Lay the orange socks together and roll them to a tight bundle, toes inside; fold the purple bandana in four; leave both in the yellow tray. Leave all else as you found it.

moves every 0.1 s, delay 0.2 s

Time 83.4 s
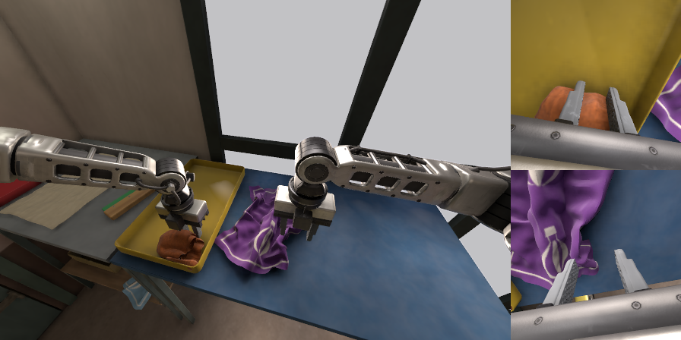C539 R523597310500600500597500477050e593548294 L454614321500600500597500476030e399524291 E500539

L500484500
L500482500
R501502499501498501500 L501479502500498500500
R503503499501494502500 L502477502500495500500
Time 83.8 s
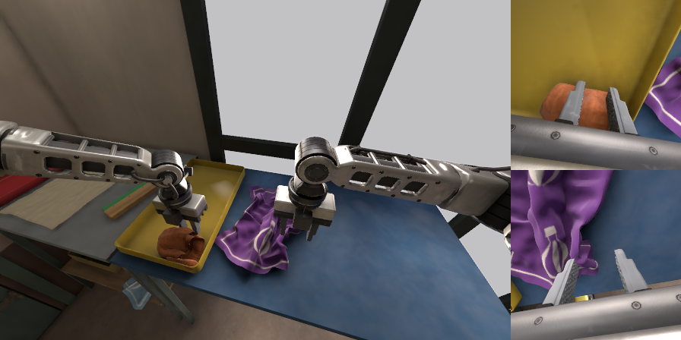C539 R523597310500600500597500477050e593548294 L454608321500600500597500476030e398521290 E500539

R506505498502490503500 L505477502500490500500
R507506497503487504500 L507480501500485500508
R508507496504485505500 L511486500500477500500e509488504
R508508497504484505500 L514493498500470500513e511491506
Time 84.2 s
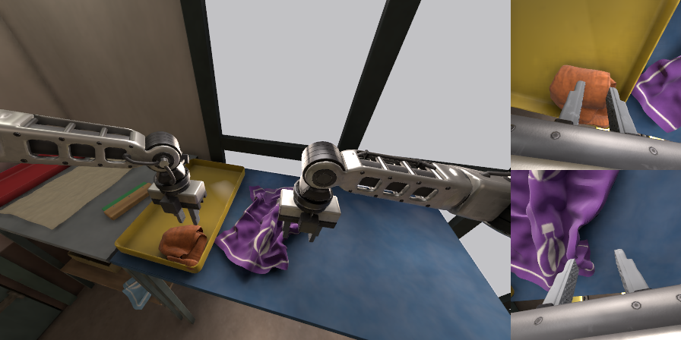C539 R525598309497600502599504487050e596549292 L456599322500600500599500487030e397517289 E500539

R509508497504483505500 L516499496500465500500e513495508
R508508496504483505500 L518502495500463500508
R508508495504484505500 L518503495500462500500
R509508496503484505500 L518504495500461500507
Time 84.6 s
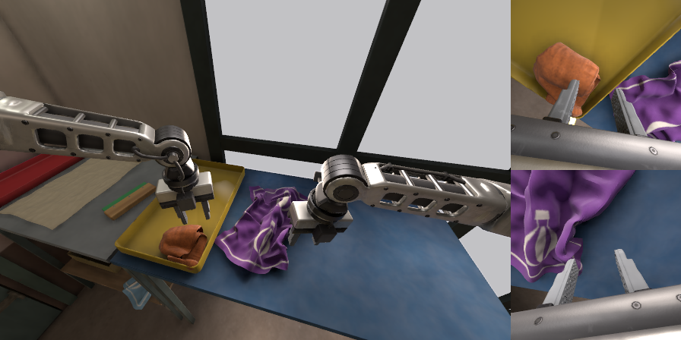C539 R528602308488599507599511512050e604550285 L462597321500600500594500533053e402514291 E500539

R509508496503483505500 L518504495500461500500
R508508496504483505500 L519503495500462499508e516497508
R507507496504485505500 L517503496500465499500e516496507
R506505497503487504500 L514503497500470500500
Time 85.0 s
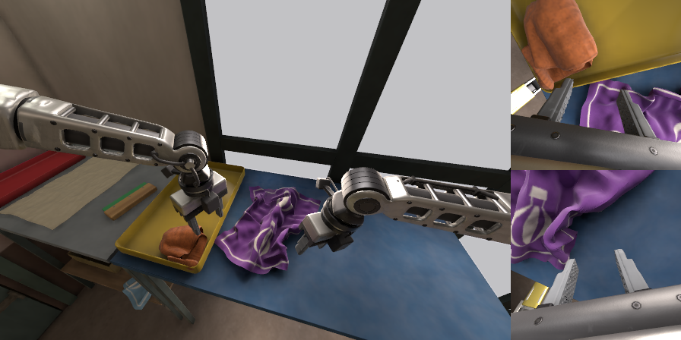C539 R532605306478597508591517537050e611550277 L470598319500600500561500579068e408514295 E500539

R505504497502491503500 L510502497500479500500
R503503498501495502500 L506501498500487500500
hold
hold
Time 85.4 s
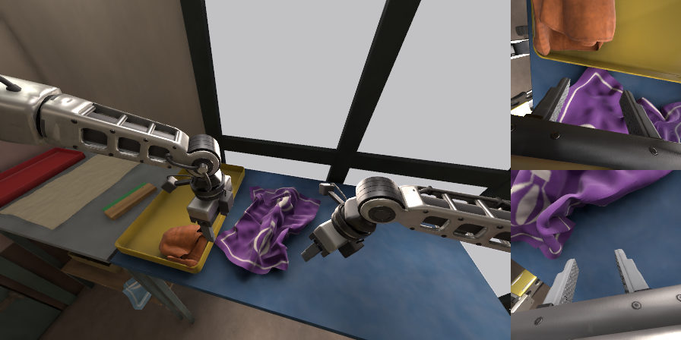C539 R535608304471596507582521553050e616550271 L476599317500600500525500597068e414512298 E500539

R500500501500500500500
hold
hold
R501501501499503498504 L500503500
R503502502498507495523 L499506500
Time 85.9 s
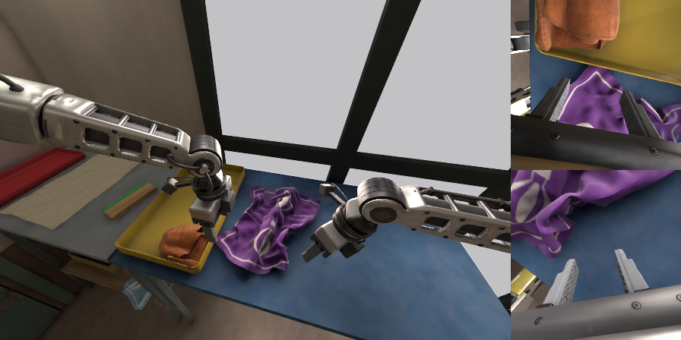C539 R535608305471595507582521554050e616550270 L476599317500600500524500597068e414512298 E500539

R505505505497514492500 L499511500
R506507506495519489519e486502518 L499515500
R507509507494522487500 L499518500
R507509507494523486512 L499519500
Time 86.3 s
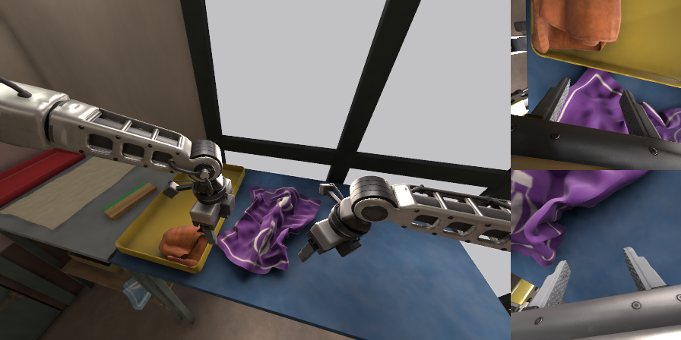C539 R536610306483598507592513536092e612551275 L476604317500600500524500597068e415515299 E500539

R503509506495520488500 L499519500
R499509505496515491500 L499519500
R493508504498509495500 L499517500
R487507503 L500515500
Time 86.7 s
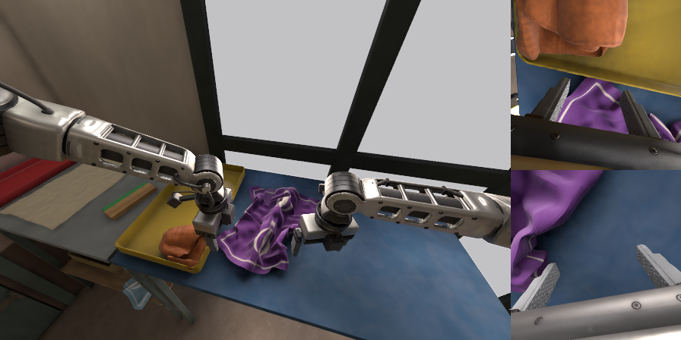C539 R538614309502600501600498507104e604553283 L475612317500600500524500597068e416520300 E500539

R486505502 L500512500
R487504501500500500500 L500508500
R491504501 L500504500
R495505501 L500503500500499500485
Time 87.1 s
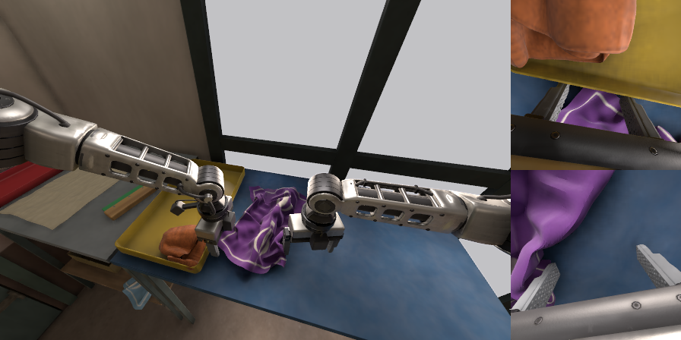C539 R532616310504600500600496504104e599556287 L475617317500600500524500597068e417523301 E500539

R497504501
R499503500 L500501500500500500471
hold
hold
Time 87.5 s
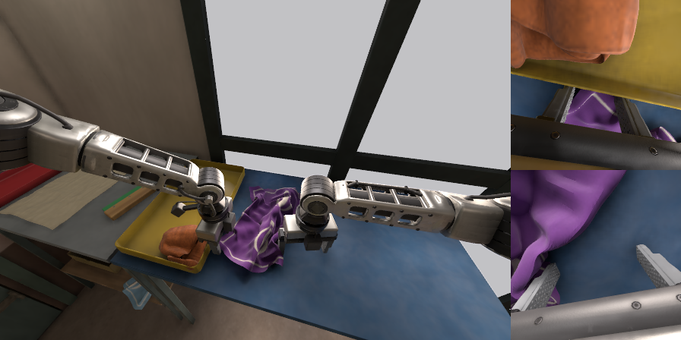C539 R531617311504600501600496504104e597557288 L475618317500600500523500597039e417523301 E500539

hold
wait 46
L500501500499500500490
L500501500499500500490
L500501500500500500490
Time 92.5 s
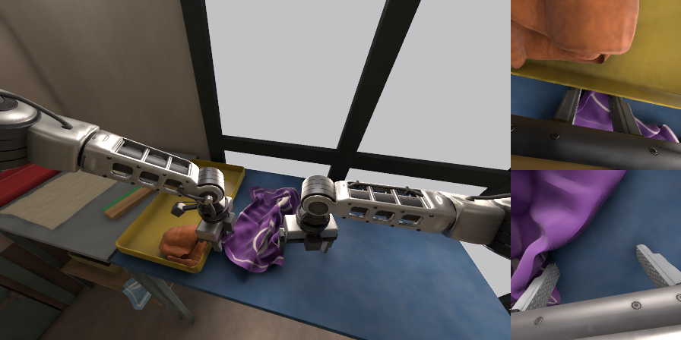C539 R531617311503600501600497504104e597557288 L475618317500600500524500597037e417523301 E500539

L500501499500500500490
L499501499500500500503
L499501500
L500501501500500500491
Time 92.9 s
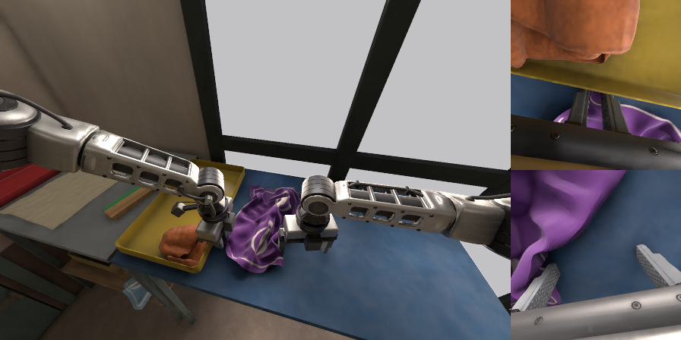C539 R531617311503600501600497504104e597557288 L475618317500600500524500597017e417523301 E500539

L500501501500500500490
L500501500500500500495
L500501500500500500495
hold
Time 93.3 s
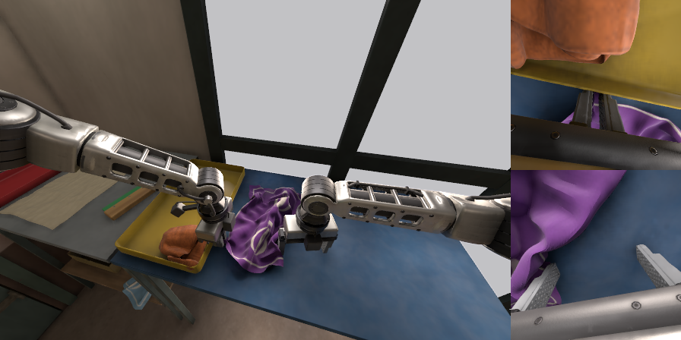C539 R531617311503600501600497504104e597557288 L475618317500600500524500597010e417523301 E500539

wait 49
R502502499 L500500500
R503502498 L501499499
R506502495 L502497499500501500500e504496501
R509503493 L503494498
